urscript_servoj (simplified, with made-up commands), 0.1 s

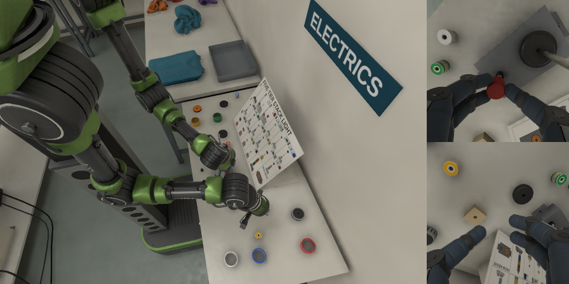R joints 15 -16 113 -3 -64 -152, 410 -279 141, 2 26 -97, -79 60 14, 28, tips 0 -23 146, 12 22 147, -12 22 147. L joints -57 8 79 -35 -96 -78, 350 -104 85, -6 -5 -100, 70 71 -8, 13, tips 0 15 145, 12 -15 146, -12 -15 146. Torso joints 740. Base. Camera 301 -519 947, 3 56 -83, 98 -18 -9
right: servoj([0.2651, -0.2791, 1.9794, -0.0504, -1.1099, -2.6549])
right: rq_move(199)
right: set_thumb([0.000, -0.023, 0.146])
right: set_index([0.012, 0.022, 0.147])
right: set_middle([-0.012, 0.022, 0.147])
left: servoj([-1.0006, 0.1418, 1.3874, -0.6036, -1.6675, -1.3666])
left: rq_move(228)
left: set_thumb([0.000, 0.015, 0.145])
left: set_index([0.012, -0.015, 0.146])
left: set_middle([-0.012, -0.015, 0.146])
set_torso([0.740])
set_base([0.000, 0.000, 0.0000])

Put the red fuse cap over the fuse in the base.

right: set_middle([-0.012, 0.021, 0.147])
left: servoj([-1.0017, 0.1374, 1.3821, -0.6074, -1.6522, -1.3543])
left: rq_move(255)
left: set_thumb([0.000, 0.010, 0.144])
left: set_index([0.012, -0.010, 0.144])
left: set_middle([-0.012, -0.011, 0.145])
